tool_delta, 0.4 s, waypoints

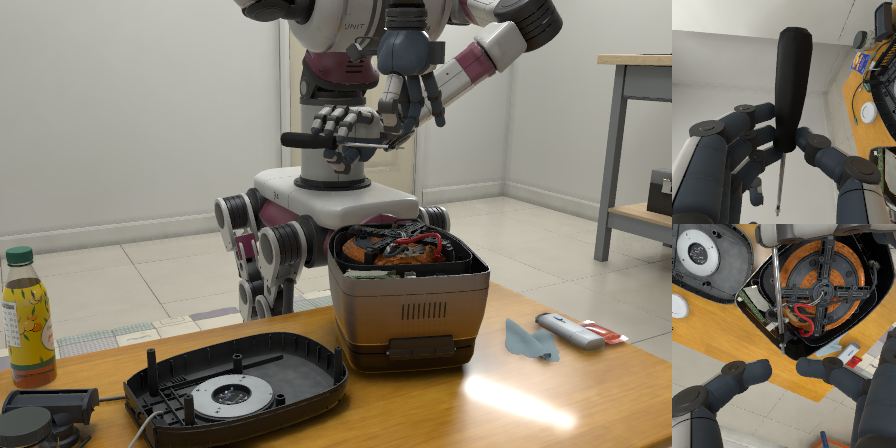R 99 114 943, 0 100 0, 47 0 88, 20, tips 0 -20 129, 23 97 134, 0 18 130, -23 102 129. L -7 134 1006, -47 0 -88, 0 100 0, 15, tips 0 18 144, 23 -16 146, 0 -15 146, -23 -6 146. Camera 477, 0 26 97, 100 -1 0

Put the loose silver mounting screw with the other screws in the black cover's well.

R500500524500500500501t500500500i500504497m500500500r500500500 L500500500500500500485t500483493i500511496m500508497r500508497
